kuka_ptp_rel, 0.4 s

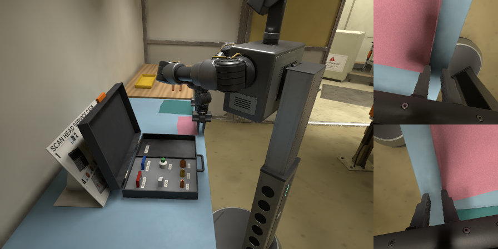R joints 86 18 -119 90 -59 -4 31, 511 -162 25, 0 0 -100, 74 67 0, 20. L joints 80 -5 -115 102 -68 -15 148, 368 -2 26, 0 0 -100, -74 -67 0, 20. Torso joints 851. Base. Camera -319 957 697, 56 -68 -47, -76 -65 3

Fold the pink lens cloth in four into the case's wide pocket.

R: PTP_REL {A1 4.13, A2 0.62, A3 4.13, A4 4.42, A5 -5.16, A6 2.49, A7 10.30}
L: PTP_REL {A1 5.72, A2 2.15, A3 3.95, A4 3.74, A5 -2.02, A6 4.65, A7 -5.45}
